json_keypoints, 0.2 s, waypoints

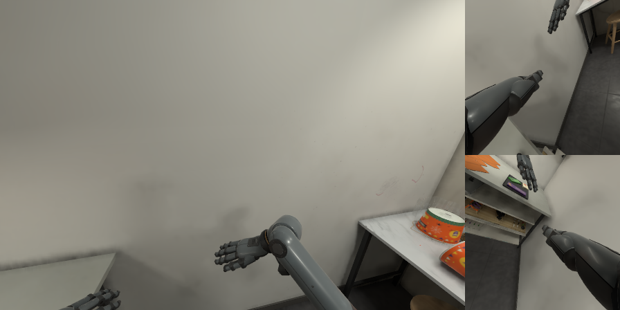R 453 -222 953, 3 4 -100, 63 77 5, 28, tips 58 103 74, 33 142 97, 6 153 102, -22 144 97. L 454 225 949, 3 -4 -100, -65 76 -5, 27, tips 58 -103 74, 33 -140 100, 6 -153 101, -22 -144 97. Base. Head -23 19. Camera 137 -37 1493, 87 -38 -33, -40 -92 0
{"right": {"points": [449.4, -226.8, 1073.2, 438.2, -240.0, 952.1, 468.7, -203.1, 954.7], "thumb": [57.6, 103.1, 74.0], "index": [33.2, 142.2, 97.5], "middle": [5.6, 152.9, 101.8], "ring": [-21.9, 144.2, 97.4]}, "left": {"points": [450.6, 229.4, 1068.5, 439.0, 242.8, 947.6, 469.6, 207.4, 949.8], "thumb": [57.8, -102.9, 74.1], "index": [32.9, -139.7, 100.4], "middle": [5.6, -152.6, 101.1], "ring": [-21.8, -144.0, 97.4]}, "base": [0.0, 0.0, 0.000], "head": [-0.410, 0.337]}

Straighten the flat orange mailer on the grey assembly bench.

{"right": {"points": [448.2, -226.7, 1073.8, 437.4, -239.9, 952.6, 467.6, -203.2, 955.3], "thumb": [57.7, 103.1, 74.0], "index": [33.3, 143.2, 95.5], "ring": [-21.6, 143.9, 97.4]}, "left": {"points": [449.2, 229.6, 1069.1, 437.9, 242.8, 948.1, 468.6, 207.4, 950.4], "thumb": [58.7, -102.9, 74.1], "index": [33.8, -142.4, 96.8], "middle": [5.6, -152.8, 101.9], "ring": [-21.9, -143.4, 97.9]}, "base": [-1.6, 0.0, 0.020]}
